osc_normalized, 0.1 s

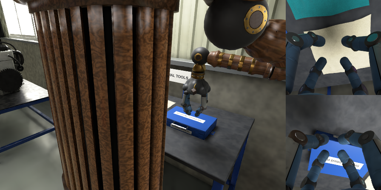R 414 -19 179, 0 0 -100, 42 91 0, 34, tips 0 -26 179, 27 0 179, 0 27 179, -27 0 179. L 560 419 158, 0 0 -100, -58 82 0, 53, tips 0 36 179, 36 0 179, 0 -36 179, -36 0 179. Base. Camera -367 -384 579, 69 64 -36, 68 -73 1

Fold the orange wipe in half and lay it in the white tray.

[0.004, 0.001, 0.000, 0.000, 0.000, 0.000, 0.65, 0.000, 0.000, 0.000, 0.000, 0.000, 0.000, 0.000, 0.000, 0.000, 0.000, 0.000, 0.000, 0.000, 0.000, 0.000, 0.000, 0.000, 0.000, 0.47, 0.000, 0.000, 0.000, 0.000, 0.000, 0.000, 0.000, 0.000, 0.000, 0.000, 0.000, 0.000, 0.000, 0.043, 0.000]
